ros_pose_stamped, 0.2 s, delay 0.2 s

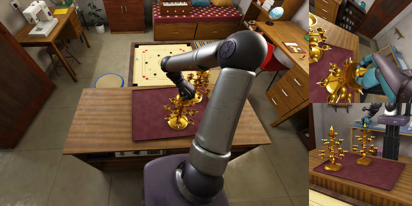R 489 -78 1093, 1 1 -100, -44 -90 -1, 21, tips 14 28 124, 23 63 124, 6 65 124, -10 43 56, -22 42 51. Base. Head -6 54. Camera 15 147 1718, 58 -6 -81, -10 -100 0
pose: {position: {x: 0.4886, y: -0.0780, z: 1.0930}, orientation: {x: -0.974, y: 0.227, z: -0.003, w: 0.004}}
gripper: {position: 0.0207}
thumb: {thumb_x: 0.0142, thumb_y: 0.0283, thumb_z: 0.1238}
index: {index_x: 0.0234, index_y: 0.0632, index_z: 0.1245}
middle: {middle_x: 0.0059, middle_y: 0.0648, middle_z: 0.1245}
ring: {ring_x: -0.0102, ring_y: 0.0430, ring_z: 0.0559}
little: {little_x: -0.0220, little_y: 0.0420, little_z: 0.0506}
base: {forward: 0.0000, left: 0.0000, turn_left: 0.000}
head: {pan: -0.099, tilt: 0.951}

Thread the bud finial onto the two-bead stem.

pose: {position: {x: 0.4885, y: -0.0783, z: 1.0913}, orientation: {x: -0.743, y: 0.669, z: -0.002, w: 0.001}}
gripper: {position: 0.0061}
thumb: {thumb_x: 0.0170, thumb_y: 0.0487, thumb_z: 0.1167}
index: {index_x: 0.0219, index_y: 0.0539, index_z: 0.1216}
middle: {middle_x: 0.0055, middle_y: 0.0559, middle_z: 0.1211}
ring: {ring_x: -0.0106, ring_y: 0.0425, ring_z: 0.0557}
little: {little_x: -0.0215, little_y: 0.0416, little_z: 0.0509}
head: {pan: -0.099, tilt: 0.950}
